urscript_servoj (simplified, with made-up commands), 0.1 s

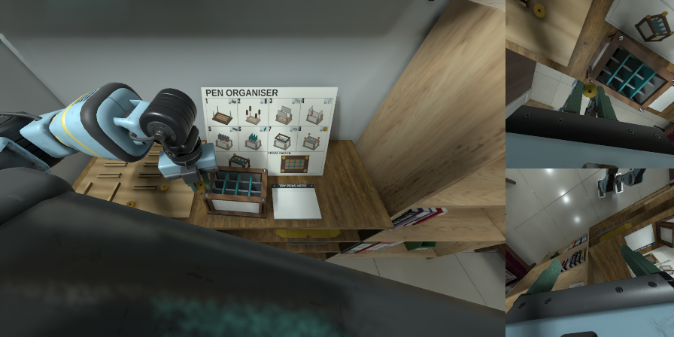R joints 17 120 29 130 -50 90 -132, 290 -321 359, 0 0 -100, 0 100 0, 110. L joints 88 53 -70 136 -95 102 109, 333 209 157, 0 0 -100, 48 -88 0, 24. Torso joints 472. Base. Head 15 53. Camera 141 19 543, 58 15 -80, 26 -97 0
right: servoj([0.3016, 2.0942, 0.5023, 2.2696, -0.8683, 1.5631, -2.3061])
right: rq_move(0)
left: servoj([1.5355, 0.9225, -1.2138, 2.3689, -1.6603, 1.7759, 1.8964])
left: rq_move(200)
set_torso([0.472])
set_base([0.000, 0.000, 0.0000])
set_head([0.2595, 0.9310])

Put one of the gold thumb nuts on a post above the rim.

left: servoj([1.5235, 0.9125, -1.2230, 2.3720, -1.6784, 1.7708, 1.9330])
left: rq_move(255)
set_base([0.000, 0.000, 0.0001])
